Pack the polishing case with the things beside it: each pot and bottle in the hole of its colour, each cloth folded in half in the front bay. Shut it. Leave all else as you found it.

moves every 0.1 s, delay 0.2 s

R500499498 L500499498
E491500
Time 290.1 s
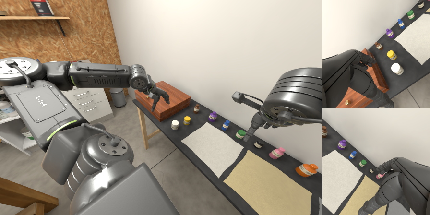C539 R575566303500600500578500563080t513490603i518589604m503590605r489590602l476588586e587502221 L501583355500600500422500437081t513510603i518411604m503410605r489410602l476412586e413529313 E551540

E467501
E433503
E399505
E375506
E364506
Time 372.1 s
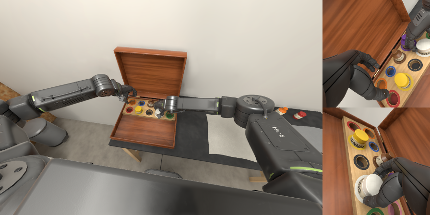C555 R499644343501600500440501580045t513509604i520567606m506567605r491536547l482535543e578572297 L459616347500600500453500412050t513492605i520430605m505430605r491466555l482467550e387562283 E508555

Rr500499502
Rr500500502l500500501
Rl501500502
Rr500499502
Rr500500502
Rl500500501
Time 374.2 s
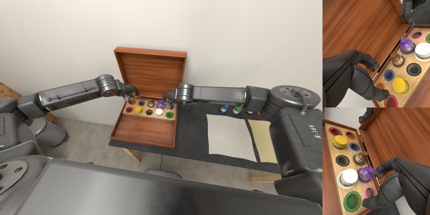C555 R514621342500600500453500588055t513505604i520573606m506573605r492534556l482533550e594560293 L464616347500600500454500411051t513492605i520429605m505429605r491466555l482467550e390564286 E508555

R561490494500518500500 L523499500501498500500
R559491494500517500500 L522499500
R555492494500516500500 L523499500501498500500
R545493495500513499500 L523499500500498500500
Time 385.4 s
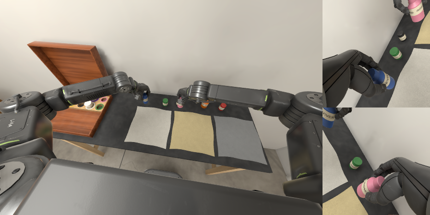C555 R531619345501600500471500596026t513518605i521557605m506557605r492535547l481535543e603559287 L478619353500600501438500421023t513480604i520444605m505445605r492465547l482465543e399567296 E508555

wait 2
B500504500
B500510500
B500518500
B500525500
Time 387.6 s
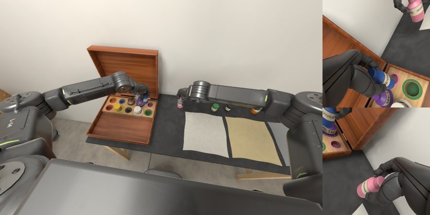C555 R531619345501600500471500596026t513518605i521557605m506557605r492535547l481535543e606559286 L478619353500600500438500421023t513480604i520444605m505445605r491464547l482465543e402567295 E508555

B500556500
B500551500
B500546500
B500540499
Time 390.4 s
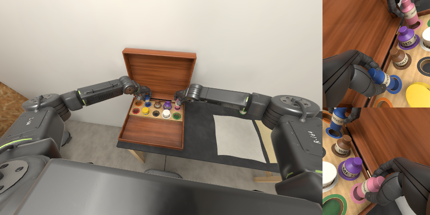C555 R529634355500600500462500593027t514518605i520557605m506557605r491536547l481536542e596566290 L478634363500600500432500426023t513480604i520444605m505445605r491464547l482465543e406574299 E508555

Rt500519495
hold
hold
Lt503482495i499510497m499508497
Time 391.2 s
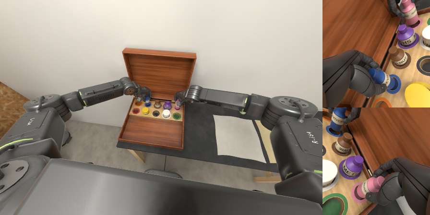C555 R530635355500600500462500593026t513518605i520557605m506557605r491536547l481536542e595567290 L478635363500600500432500426023t513480604i520444605m505446605r491464547l482465543e406574299 E508555

R501503498 L500503498
R500504499 L500504498
R500504499 L500504499
R500504499 L501503499
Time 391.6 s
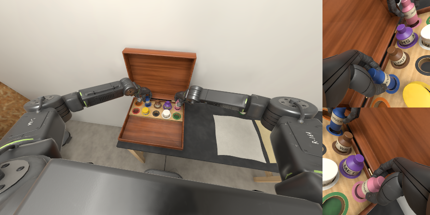C555 R530636355500600500462500593026t513518605i520557605m506557605r491536547l481536542e596567290 L478636362500600500432500426023t514480604i520444605m504446605r491464547l482465543e406575299 E508555

R500503498 L501503499t501482495m500506498
R500503498 L501503499
R500503498 L500503498
R500504499 L500503498
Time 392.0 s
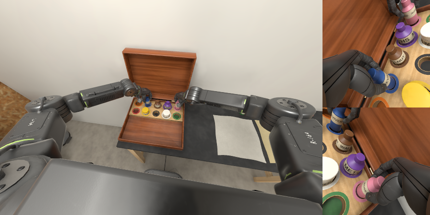C555 R530638355500600500462500593026t513518605i520557605m506557605r491536547l481536542e595568290 L478638362500600500432500426023t513480604i520444605m504446605r491464547l482465543e406575299 E508555

R501504499 L500504498
R501505499 L501505499
R501505499 L501506499
R500505499 L501506499
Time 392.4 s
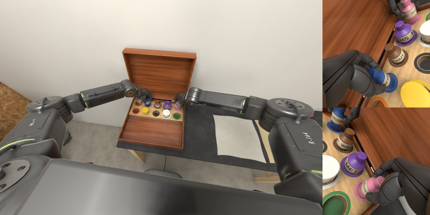C555 R530639355500600500462500593026t513518605i520557605m506557605r491536547l481536542e595568290 L478639362500600500432500426023t513480604i520444605m504445605r491464547l482465543e407576299 E508555

R500505499 L500505499
R500504498 L500504499
R500504498t503519495m499492497 L500503498
R500503498 L500503498
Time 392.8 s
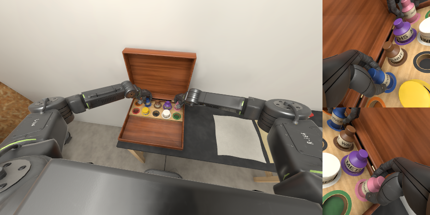C555 R530641355500600500462500593026t513518605i520557605m506557605r491536547l481536542e594569290 L478641362500600500432500426023t513480604i520444605m504445605r491464547l482465543e407577299 E508555

R500503499
L500502499
R500501499 L500502499
R500501499
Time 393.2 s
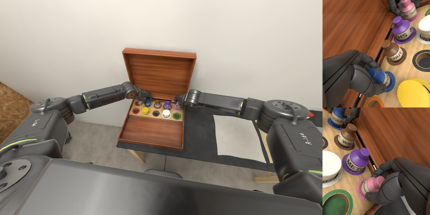C555 R530642355500600500462500593026t514518605i520557605m505557605r491536547l481536542e594570290 L478642362500600500432500426023t513480604i520444605m504445605r491464547l482465543e407577298 E508555

R500501499 L500501499
R501502499 L501501499
hold
Rt501519495i499490498
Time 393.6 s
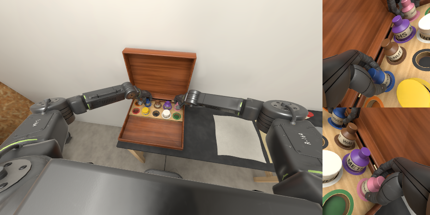C555 R530643355500600500462500593026t514518605i520557605m505557605r491536547l481536542e594571290 L478643362500600500432500426023t513480604i520444605m504445605r491464547l482465543e408578298 E508555

L500500498
hold
hold
Rt500514497i499492498m500494498 Lt501486497i499508498m500505498
R500500498t500505499i499497499m500498499 Lt500495499i500503499m500502499
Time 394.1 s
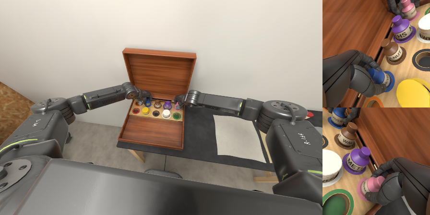C555 R530643355500600500462500593026t514518605i521557606m505557605r491536547l481536542e594571290 L478643362500600500432500426023t513480604i520444605m504445605r491464547l482465543e408578299 E508555

Rt500499500i500501500m500501500 Lt500501500i500499500m500499500
Rt500499500i500501500m500501500 Lt500501500i500499500m500499500
Rt500498500i500502500m500502500 Lt500502500i500498500m500499500
Rt500498500i500502500m500502500 Lt500502500i500498500m500498500
Rt500495500i500507500m500506500r500499501l500499501 Lt500506500i500494500m500493500r500501501l500501501
Rt500493500i500509500m500509500l501498502 Lt500506500i500493500m500490500l500500502
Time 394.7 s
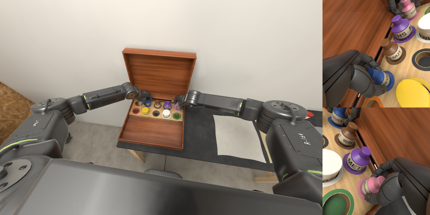C555 R530643355500600500462500593032t513515605i521560606m505559605r491536547l481536542e594571290 L478643362500600500432500426028t512482604i521441605m504443605r491464547l482465543e408578298 E508555

Rt500496500i499507500r500500504l501497504 Lr500501505l500501503
Rr500499503l501499505 Lm501496500r500501504l501502505
Rr500499506l500500503 Lt501500500i499499500l501501503
Rl500499502 Lr501501503
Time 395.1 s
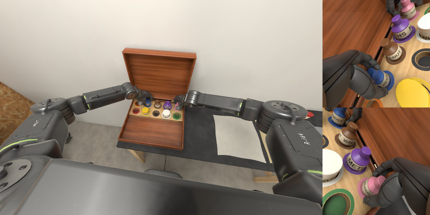C555 R530643355500600500462500593046t513510605i520569606m505568605r491535549l482533545e594571290 L478643362500600500432500426042t512488604i521434605m504433605r491465550l481465545e408578298 E508555

Rt499500500r500499504l500500501 Ll500500501
Ri500499500r500500502l500500501 Lr500501502
Rl501500501 Lr500500502l500501502
Rl501500501
hold
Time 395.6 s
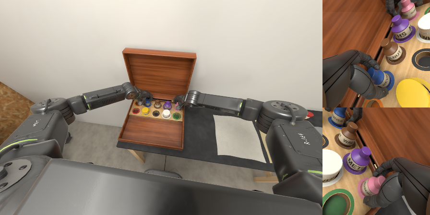C555 R530643355500600500462500593046t512510605i520568606m505568605r491534555l482533549e594571290 L478643362500600500432500426042t513488604i520434605m505433605r492467555l482467549e408578298 E508555

Rl500500501
hold
R500498499t500498500i500503500m501503500 Lt500503500i500497500m500498500
R500493499t500496500i500505500m501505500 L501493499t500506500i500494500m500494500
R500484498t500496500 L501484499m500495500e498491503
R501467497 L500467499e494484504
R502452494 L501453497500499500500e491479503
R510445488500503500500 L503446491500495500500e489479501
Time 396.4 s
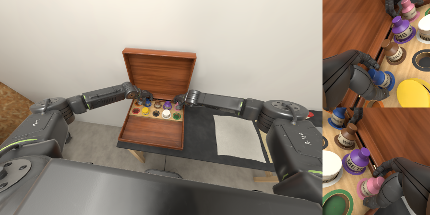C555 R530642355500600500462500593053t512507605i520572606m506573605r491534555l482533550e594570290 L478642362500600500432500426051t513492604i520429606m505429605r492467555l482467550e408577298 E508555

R521448481500507500500 L505448484500489500500
R535459473500512500500 L508458477500484500500
R545471468500515500500 L509470473500480500500
R548480467500516500500 L510479474500480500500
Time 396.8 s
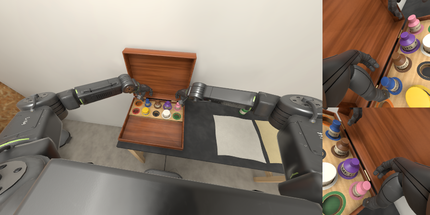C555 R532627352500600500465500594055t512506605i520573606m506573605r491534555l482533550e600562288 L479627361500600500435500424053t513493604i520428605m505428605r492467555l482467550e404571299 E508555

R545486470500515500500 L509485476500481500500
R535490476499512500500 L507490481500485500500
R524493483499508500500 L505493486500490500500
R514496489499505500500 L502496492500494500500
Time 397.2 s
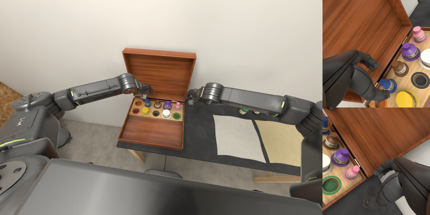C555 R545619343500600501480499598055t512506605i520573606m506573605r491534555l482533550e612558278 L481619353500600500453500412053t513493604i520428605m505428605r492467555l482467550e403570298 E508555

L501498496
hold
hold
R500500499
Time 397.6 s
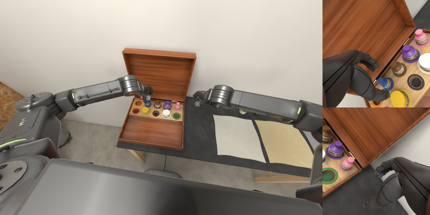C555 R552617339500600500487500599055t512506605i520573606m506573605r491534555l482533550e616557273 L483617350500600500461500408053t513493604i520428605m505428605r492467555l482467550e403571298 E508555

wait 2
B500497500
B500491500
B500484500
B500477500
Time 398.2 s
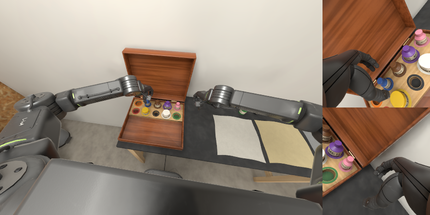C555 R552617339500600500487500599055t512506605i520573606m506573605r491534555l482533550e616557273 L483617350500600500461500408053t513493604i520428605m505428605r492467555l482467550e404571298 E508555

B500470500
L502499498 B500464500
B500458500
B500453500
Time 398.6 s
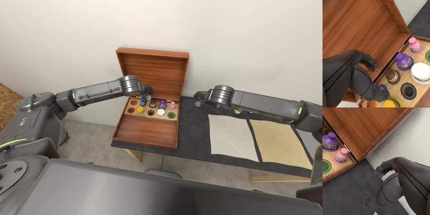C555 R552617339500600500488500599055t512506605i520573606m506573605r491534555l482533550e615557273 L483617350500600500461500408053t513493604i520428605m505428605r492467555l482467550e402571299 E508555

B501448500
B501443500
B500439500
B500435501
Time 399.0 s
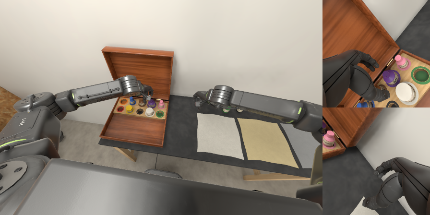C555 R552617339500600500488500599055t512506605i520573606m506573605r491534555l482533550e614557273 L483617350500600500461500408053t513493604i520428605m505428605r492467555l482467550e401571299 E508555

B500432501
B500430500
B500429500
B500427500
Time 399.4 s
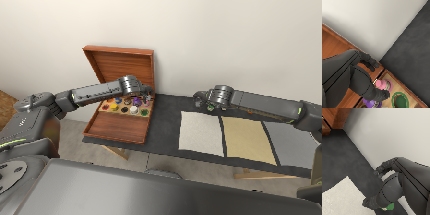C555 R552617339500600500487500599055t512506605i520573606m506573605r491534555l482533550e613557274 L483617350500600500461500408053t513493604i520428605m505428605r492467555l482467550e400571299 E508555

B500426500
B500427500
B501428500
B501429500
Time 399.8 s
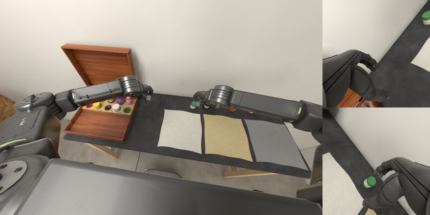C555 R552617339500600500487500599055t512506605i520573606m506573605r491534555l482533550e612557273 L483617350500600500461500408053t513493604i520428605m505428605r492467555l482467550e400571299 E508555

B500431500
B500434501
B500438501
B500441500
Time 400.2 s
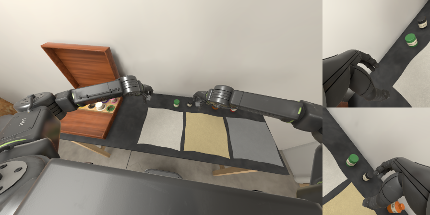C555 R552618339500600500487500599055t512506605i520573606m506573605r491534555l482533550e612557273 L483617350500600500461500408053t513493604i520428605m505428605r492467555l482467550e400571299 E508555

B500446500
B501451500
B501456500
B500462500
